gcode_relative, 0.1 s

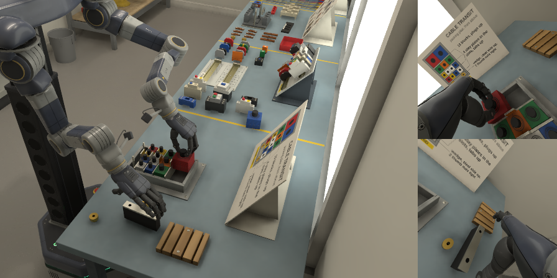R 480 -314 97, -1 -9 -100, 100 -10 0, 96, tips 15 -36 106, 21 130 107, 4 130 108, -12 131 105, -31 124 85. L 515 -45 104, 1 -1 -100, -100 6 -1, 19, tips 15 -29 124, 24 -64 125, 6 -63 125, -10 -43 56, -22 -42 51. Base. Camera 877 -953 960, -22 74 -63, 95 32 5

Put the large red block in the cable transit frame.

T2 G91 G1 X0.7 Y0.7 Z-7.8 A0.0 B0.0 C0.0 S3.8
